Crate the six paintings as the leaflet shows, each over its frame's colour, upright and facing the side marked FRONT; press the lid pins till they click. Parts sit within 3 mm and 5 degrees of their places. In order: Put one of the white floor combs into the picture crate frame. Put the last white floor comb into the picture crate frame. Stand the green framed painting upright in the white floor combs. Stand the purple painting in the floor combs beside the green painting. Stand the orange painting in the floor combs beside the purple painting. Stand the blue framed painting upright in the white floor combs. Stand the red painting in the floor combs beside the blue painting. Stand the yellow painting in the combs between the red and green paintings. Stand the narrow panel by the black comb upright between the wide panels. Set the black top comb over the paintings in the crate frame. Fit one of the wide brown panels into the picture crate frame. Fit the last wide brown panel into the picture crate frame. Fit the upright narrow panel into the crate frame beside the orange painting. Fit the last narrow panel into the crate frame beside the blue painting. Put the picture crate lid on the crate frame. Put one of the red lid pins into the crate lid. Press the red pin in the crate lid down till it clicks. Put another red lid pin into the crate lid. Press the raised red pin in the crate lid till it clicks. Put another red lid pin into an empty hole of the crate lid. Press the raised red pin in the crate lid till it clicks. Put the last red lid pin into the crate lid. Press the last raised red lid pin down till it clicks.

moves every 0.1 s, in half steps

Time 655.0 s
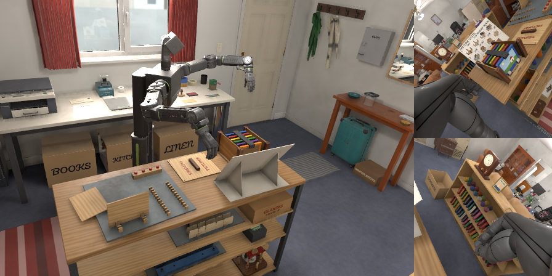C529 R526688549500600500580500440000t512537604i518544606m503545604r490546602l477543592e446662603 L596684787500600500480500598081t513510603i518411604m503410605r489410602l476412586e523652830

hold
hold
R499488513 L502498496497498499500
R502472532500502500500 L510496486493492497500
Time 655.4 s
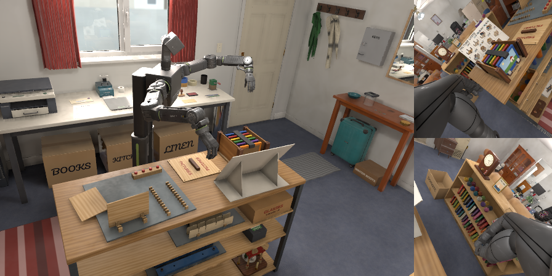C529 R526688549500600500580500440000t512537604i518544606m503545604r490546602l477543592e446662603 L596684787500600500480500598081t513510603i518411604m503410605r489410602l476412586e523652830

R507448558500504500500 L525492472488486496500
R512426581502506499500 L537488462482480495500
R515422588502506499500 L539488458481480493500
R517430584502506499500 L534490461482480495500
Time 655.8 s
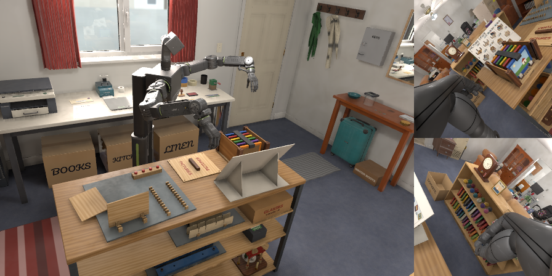C529 R528678559500600501578500438000t512537604i518544606m503545604r490546602l477543592e445661603 L601682781502600492471508595081t513510603i518411604m503410605r489410602l476412586e525652827

R519444576500506500500e512476504 L530490466485482495500
R521450572e513462506 L528490470487484494500
R527448585500506500500e507430510 L526490471487486494500
R535444601502508499500e514414515 L525492472487486494500
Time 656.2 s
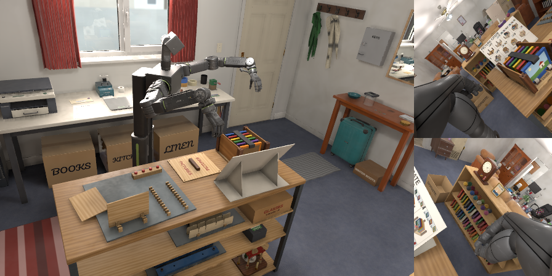C529 R532669572500600500577500436000t512537604i518544606m503545604r490546602l477543592e446656604 L606681776506599485463516591081t513510603i518411604m503410605r489410602l476412586e527653825

R542444616502510499500e520406520 L517494479490490495500
R549452623502510499500e531408525
R558466625502510499500e547416529
R566480627502510499500e561422534
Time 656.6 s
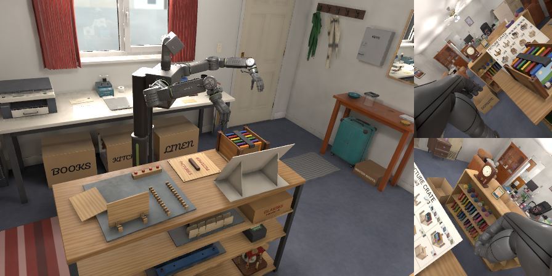C529 R541661590501600501573500432000t512537604i518544606m503545604r490546602l477543592e450643607 L609680773508598481459521589081t513510603i518411604m503410605r489410602l476412586e528653824

R575494626502510499500e573430538
R581508624502508499500e582436545
R584520622502508499500
R588528620502508499500
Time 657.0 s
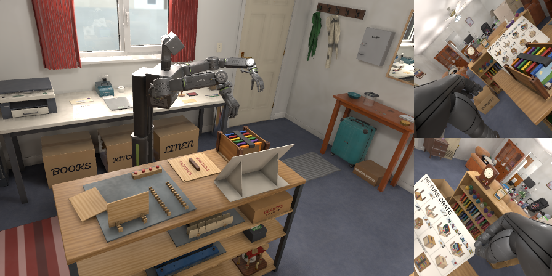C529 R553661610501600501569500428000t512537604i518544606m503545604r490546602l477543592e462632613 L609680773509598481459521589081t513510603i518411604m503410605r489410602l476412586e528654824

R590538616501506497500
R590544613501506497500
R590554608501506497500e605482570
R591558603501506497500e608490578
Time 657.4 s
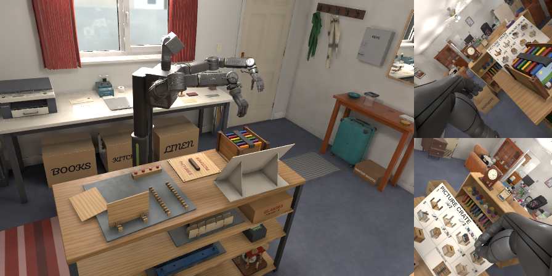C529 R568667627502600501566500425000t512537604i518544606m503545604r490546602l477543592e478628622 L609680773509598481459521589081t513510603i518411604m503410605r489410602l476412586e528654824

R592564600502506499500e608502582
R592568597502506499500e606516586
R592572593501506497500
R592576590501506497500
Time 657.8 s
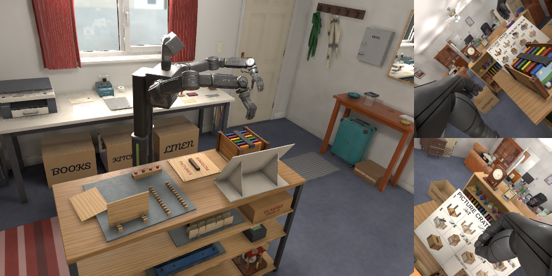C529 R584678643502600501563500423000t512537604i518544606m503545604r490546602l477543592e495629635 L609680773509598481459521589081t513510603i518411604m503410605r489410602l476412586e528653824

R587578582
R579576573501504497500
R558566555
R537552535501502497500
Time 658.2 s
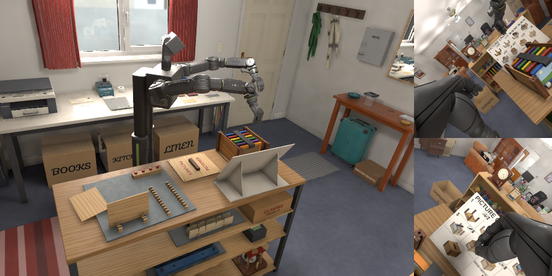C529 R597689655502600502561500421000t512537604i518544606m503545604r490546602l477543592e509638649 L609680773509598481459521589081t513510603i518411604m503410605r489410602l476412586e527653824

R518534517
hold
R500508500
hold
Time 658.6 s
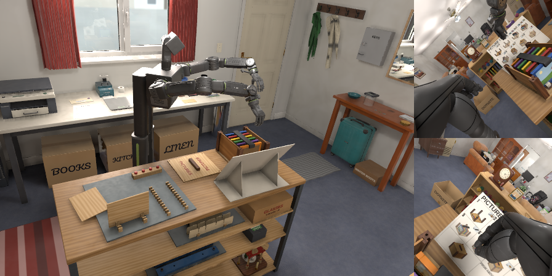C529 R600693658503600502561500421000t512537604i518544606m503545604r490546602l477543592e511641652 L609680773509598481459521589081t513510603i518411604m503410605r489410602l476412586e527653824

hold
hold
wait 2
R494500494 L497502499
hold
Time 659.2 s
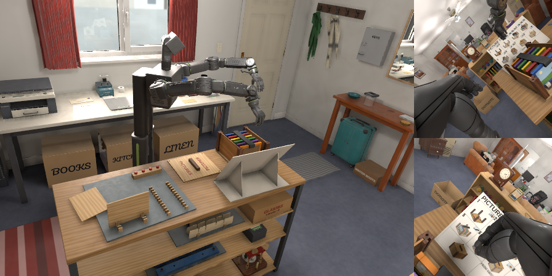C529 R600694658503600502561499421000t512537604i518544606m503545604r490546602l477543592e511641652 L609680773509598481459521589081t513510603i518411604m503410605r489410602l476412586e527653824

hold
hold
hold
B500499497
B498497485
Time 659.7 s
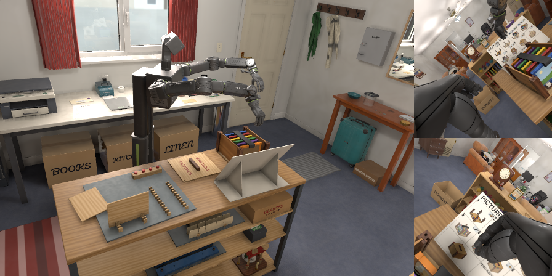C529 R600693657503600502561499421000t512537604i518544606m503545604r490546602l477543592e511641651 L609680773509598481460521589081t513510603i518411604m503410605r489410602l476412586e528654823

B496494468
R493502493 B494491452
B492488442
B491487436
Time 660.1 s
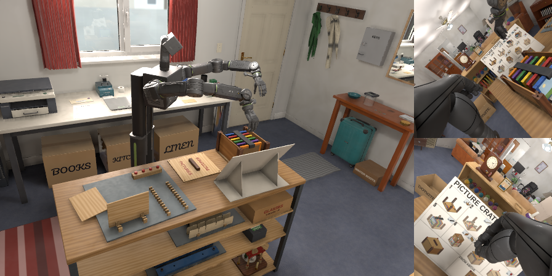C529 R585694633503600501550499413000t512537604i518544606m503545604r490546602l477543592e496641638 L610680746506598480472521594081t513510603i518411604m503410605r489410602l476412586e535653808

B491487435
B492488440
L497502507 B494490450
B496493464
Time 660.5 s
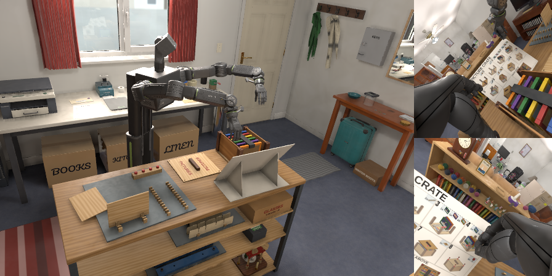C529 R559694603504600501534500406000t512537604i518544606m503545604r490546602l477543592e473641625 L604680710502598479489521597081t513510603i518411604m503410605r489410602l476412586e542654784

B498496481
hold
hold
hold
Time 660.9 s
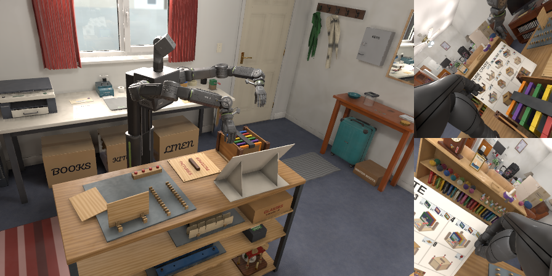C529 R554694598504600501530500405000t512537604i518544606m503545604r490546602l477543592e469641623 L603680704502598479492521597081t513510603i518411604m503410605r489410602l476412586e543654780

hold
hold
R490502495
R476506485500498500500t501501499i500498499m500501500r500502500l499502500
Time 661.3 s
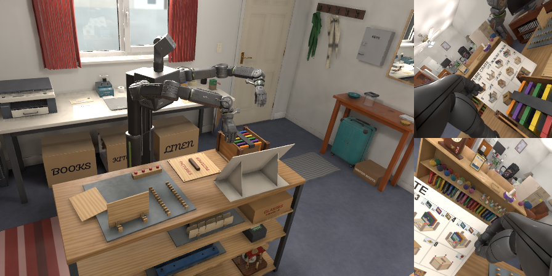C529 R554694599504600501530500405000t512537604i518544606m503545604r490546602l477543592e469641623 L603680704502598479492521597081t513510603i518411604m503410605r489410602l476412586e543654780

R454512470t501495501i500504500m500505501r500505501l499506501
R427518450500496500500t501489501i500509500m500509501r500508501l499512500
R402522435500494500500t500488501i500510500m500509501r500508500l500509500
R386526424500492500500t500491500i500508500l500506500e401490433
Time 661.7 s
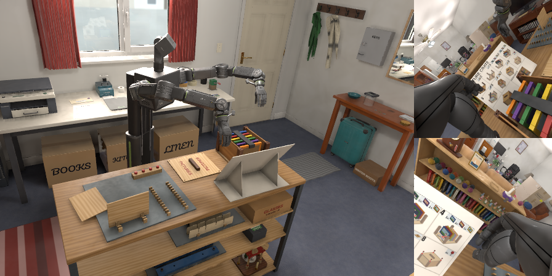C529 R545696592503600500532499405011t513528605i518551605m503553605r490553602l476553592e460640616 L603680704501598479492521597081t513510603i518411604m503410605r489410602l476412586e543654780

R381528420501492502500l500504500e391506432
R377530418501492502500l500503500e388520435
R380528418501492502500e385530441
R380528418499492503500e382542448
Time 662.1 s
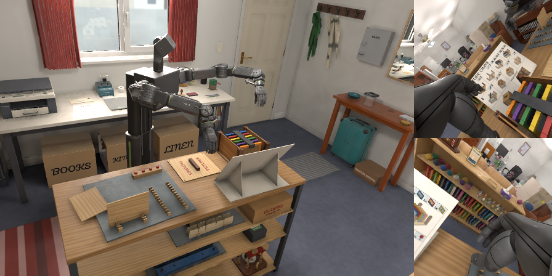C529 R526700579503600501537499407019t513524604i518555605m503555606r490556602l477557592e441641605 L602680704501598479492521597081t513510603i518411604m503410605r489410602l476412586e543654780

R380530418499492503500
R379530417499492503500
R379530417e388548475
R377528418500494500500
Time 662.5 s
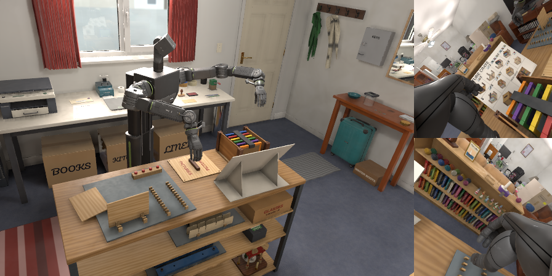C529 R508704566502600501541500409019t513524604i518555605m503556606r490556602l477557592e422649598 L602680704501598479492521597081t513510603i518411604m503410605r489410602l476412586e543654780

R377528418498492501500
R378528419498492501500
R380530418498492501500
R380530418498492501500
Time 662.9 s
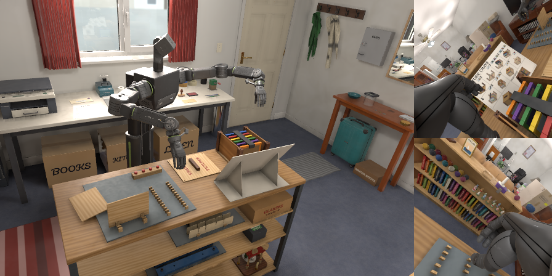C529 R488709553502600501545500411019t513524604i518555605m503556606r490556602l477557592e405656598 L602680704502598479492521597081t513510603i518411604m503410605r489410602l476412586e543654780

R380528418
R380528418498494501500
R380528418499492503500
R380530418499492503500
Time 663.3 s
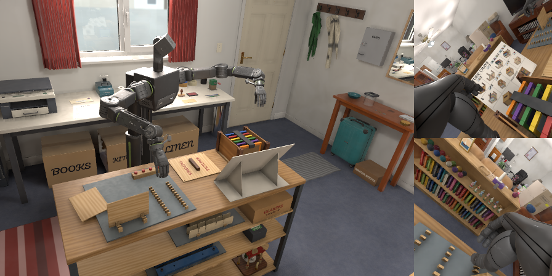C529 R469713539501600500548500412019t513524604i518555605m503556606r490556602l477557592e393662600 L602680704502598479492521597081t513510603i518411604m503410605r489410602l476412586e543654780

R380528418498492501500
R380528418498492501500
R379528421498492501500
R386530424
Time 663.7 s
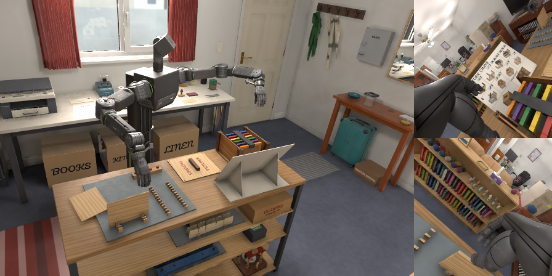C529 R451718526501600501552500415019t513524604i518555605m503556606r490556602l477557592e388665601 L602680704502598479492521597081t513510603i518411604m503410605r489410602l476412586e543654779

R397532431498494501500
R420534447
R445532464
R469524482
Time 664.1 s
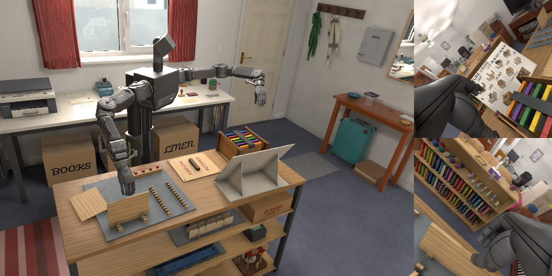C529 R437723516500600501555500416019t513524604i518555605m503556606r490556602l477557592e390666601 L602680704502598479492521597081t513510603i518411604m503410605r489410602l476412586e543654779

R486514493
hold
hold
hold
hold
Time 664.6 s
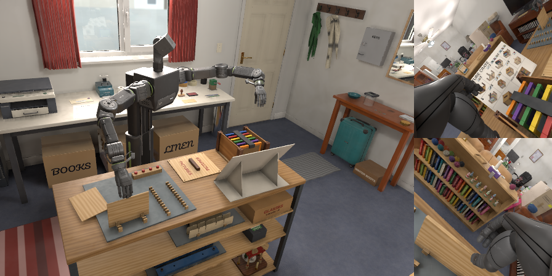C529 R435725515500600500555500416019t513524604i518555605m503556606r490556602l477557592e391666600 L602680704502598479492521597081t513510603i518411604m503410605r489410602l476412586e543654779

hold
hold
R503500505
hold
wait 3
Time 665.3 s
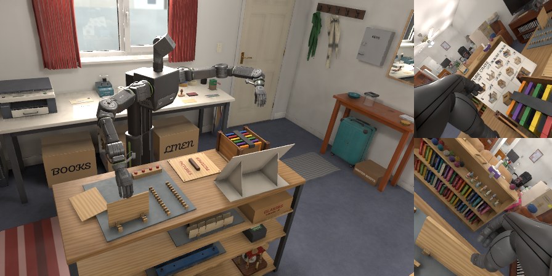C529 R435725515500600500555500416019t513524604i518555605m503556606r490556602l477557592e391666600 L602680704502598479492521597081t513510603i518411604m503410605r489410602l476412586e543654779

R501510504500498500500
R501520504
R502530506
R501536504
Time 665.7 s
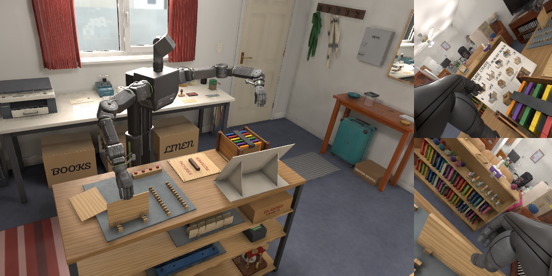C529 R436728516500600500555500417019t513524604i518555605m503556606r490556602l477557592e392666600 L602680704502598479492521597081t513510603i518411604m503410605r489410602l476412586e543654779

R501534504
R499528503
hold
R499508503
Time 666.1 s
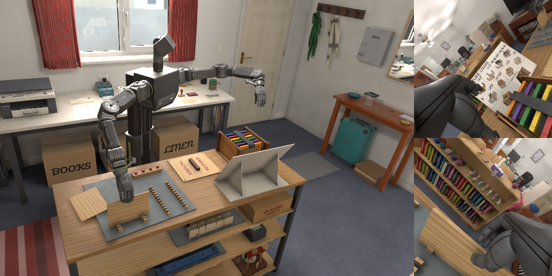C529 R436732516500600500555500417019t513524604i518555605m503556606r490556602l477557592e393668600 L602680704502598479492521597081t513510603i518411604m503410605r489410602l476412586e543654779

hold
Rt500503500i500497500m500496500r500498500l500497500
R499502503t500505500i500495500m500494500r500496500l500495500
Ri500495500r500496500l500495500
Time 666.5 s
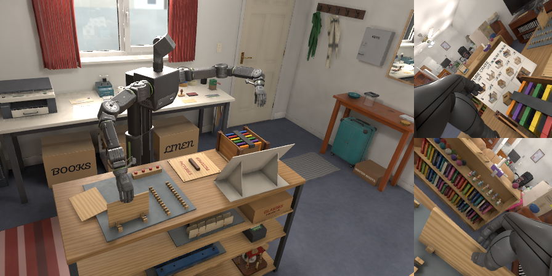C529 R436732516500600500555500417012t513527604i518552605m503551606r490553602l477554592e393668600 L602680704502598479492521597081t513510603i518411604m503410605r489410602l476412586e543654779

Rt500505500i500495500m500494499r500496500l500494500
Rt500504500i500495500m500494500r500496500l500494500
Rt500504500i500495500m500494500r500496500l500494500
Rt500504500i500494500m500495500r500496500l500494500
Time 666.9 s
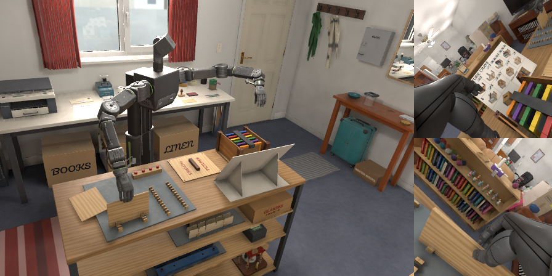C529 R436732516500600500555500417004t513530605i518547606m503546606r490549602l477547592e393668600 L602680704502598479492521597081t513510603i518411604m503410605r489410602l476412586e543654779

Rt500501500m500498499r500495500l500495500
Rt500506498i500498499r500492500l500496500
Rt501511496i499497498m501497498
Rm501498499r500498500
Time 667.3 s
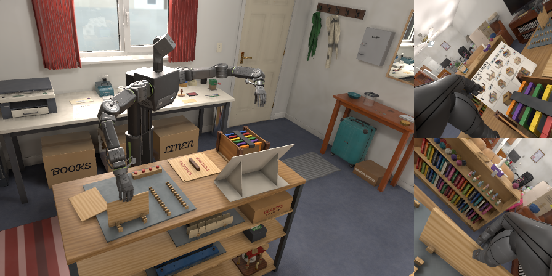C529 R436732516500600500555500417002t513530605i518545605m503545606r489544603l476542592e393668600 L602680704502598479492521597081t513510603i518411604m503410605r489410602l476412586e543654779

Rt501512496i499495498m501496499r501497499l500498500
Rm500496499r501496498
hold
hold
Rr500497498
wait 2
R498484501
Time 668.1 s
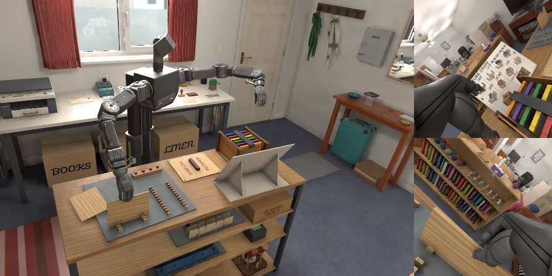C529 R436732516500600500555500417002t513530605i517545605m503545606r489544602l476540592e393668600 L602680704502598479492521597081t513510603i518411604m503410605r489410602l476412586e543654779

R498464501
R499432503497500499500
R498404504
R498378504
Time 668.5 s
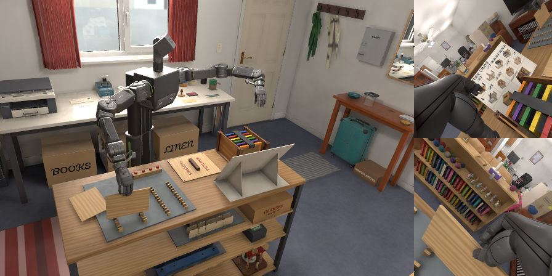C529 R436722516500600499556499417001t513531605i517546606m503544606r489542602l476540592e390666601 L602680704502598479492521597081t513510603i518411604m503410605r489410602l476412586e543654780

R498362504500500500500
R499354506t499510497i500494498m500498499r501500500
R498356504
R498372504
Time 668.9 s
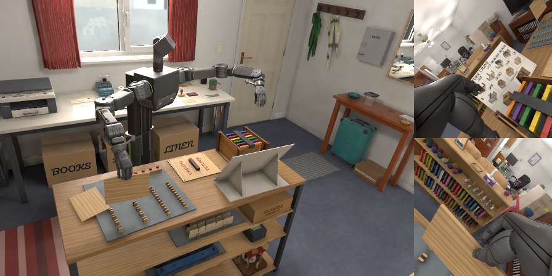C529 R436699516500600500556499417002t513531605i517546606m503544606r490543602l476540592e388663601 L602680704502598479492521597081t513510603i518411604m503410605r489410602l476412586e543654779

R498394504e519468497
R499430506e516472499
hold
hold
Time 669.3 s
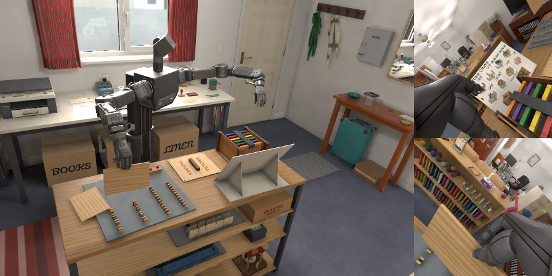C529 R436688516500600500556500417002t513531605i517546606m503545606r490543602l476540592e390659601 L602680704502598479492521597081t513510603i518411604m503410605r489410602l476412586e543654779

hold
hold
hold
B501501501
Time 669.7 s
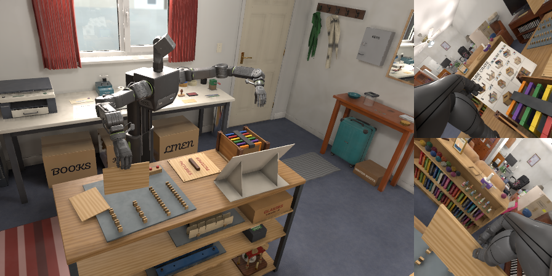C529 R436688516500600500556500417002t513531605i517546606m503545606r490543602l476540592e390659601 L602680704502598479492521597081t513510603i518411604m503410605r489410602l476412586e543654779

B505508510
B512521525
B518534539
B521541547
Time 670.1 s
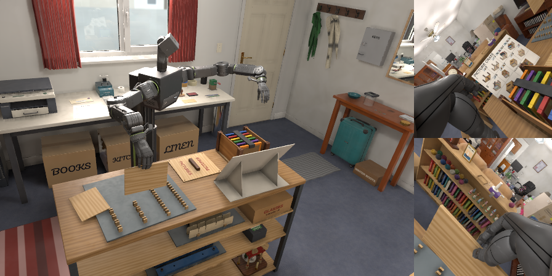C529 R463689523500600500563500422002t513531605i517546606m503545606r490543602l476540592e407659604 L613679724504598480484521597081t513510603i518411604m503410605r489410602l476412586e548654792

B521540546
B518532537
B510519521
hold
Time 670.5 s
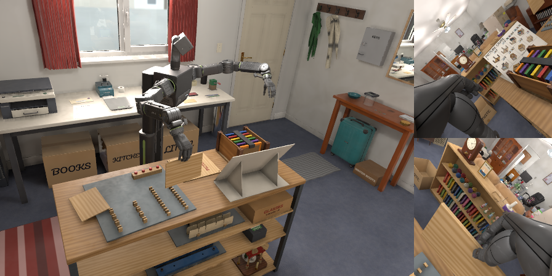C529 R496687538499600499570500428002t513531605i517546606m503545606r490543602l476540592e434659611 L627681752505598479475522594081t513510603i518411604m503410605r489410602l476412586e553654814

hold
hold
hold
hold
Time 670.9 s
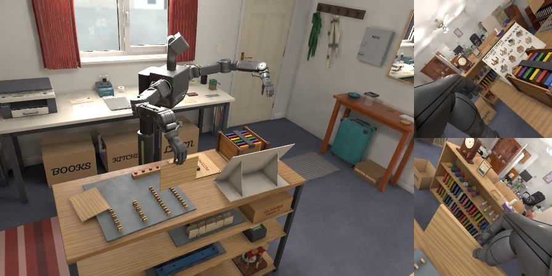C529 R492689534500600500569500428002t513531605i517546606m503545606r490543602l476540592e433659611 L623679748506598480475521595081t513510603i518411604m503410605r489410602l476412586e553654813

hold
hold
hold
hold
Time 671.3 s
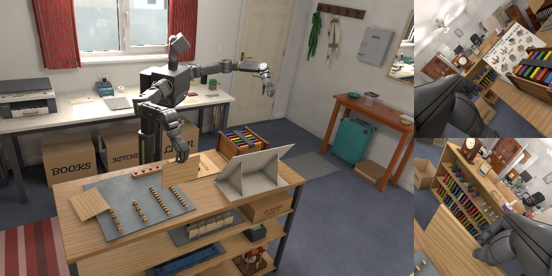C529 R493688535500600500569500428002t513531605i517546606m503545606r490543602l476540592e433659611 L624680750505598480475521595081t513510603i518411604m503410605r489410602l476412586e553654814

hold
hold
hold
hold
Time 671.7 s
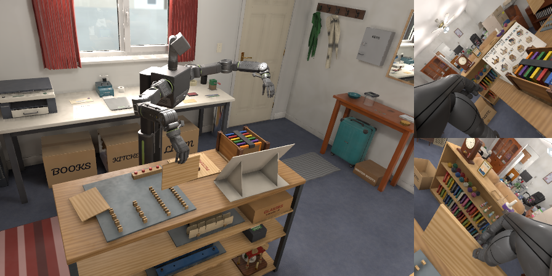C529 R493688535500600500569500428002t513531605i517546606m503545606r490543602l476540592e434659611 L624680749505598480475521595081t513510603i518411604m503410605r489410602l476412586e553654813

R512500526 L490500518500506500500
R529500548 L486500533500514500500
R552500576 L480500554500524500500
R572500599500502500500 L478502569500530500500
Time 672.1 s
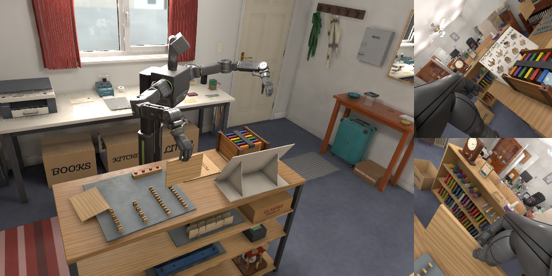C529 R499688542500600500569500428002t513531605i517546606m503545606r490543602l476540592e431660611 L622680754504598480483521596081t513510603i518411604m503410605r489410602l476412586e552654815

R583500613 L479502571500530500500
R589500621502502499500 L481502562500526500500
R590500623 L486502540500518500500
R590502623
